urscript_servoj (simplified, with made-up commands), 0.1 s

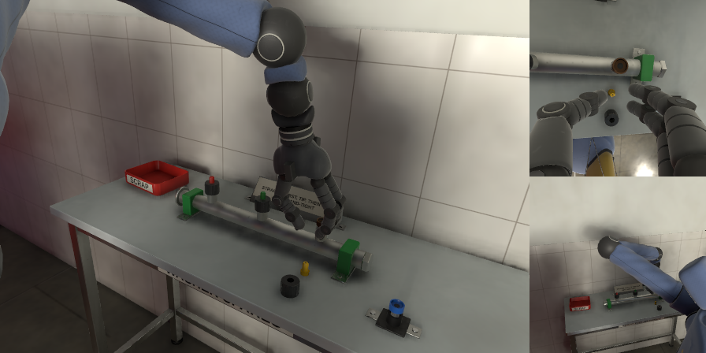R joints 116 -3 100 126 56 9 -77, 435 -704 914, -2 -23 -97, -76 -63 17, 31, tips 0 -28 177, 15 26 178, -15 26 179. Torso joints 561. Base. Camera -159 -408 1293, 87 -29 -40, -30 -95 4
servoj([2.0278, -0.0515, 1.7459, 2.2001, 0.9733, 0.1650, -1.3476])
rq_move(203)
set_thumb([0.000, -0.028, 0.177])
set_index([0.015, 0.026, 0.178])
set_middle([-0.015, 0.026, 0.179])
set_torso([0.561])
set_base([0.000, 0.000, 0.0000])

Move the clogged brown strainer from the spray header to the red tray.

servoj([2.0883, 0.0526, 1.7422, 2.0578, 1.0570, 0.3209, -1.3134])
rq_move(202)
set_base([0.000, 0.000, 0.0003])
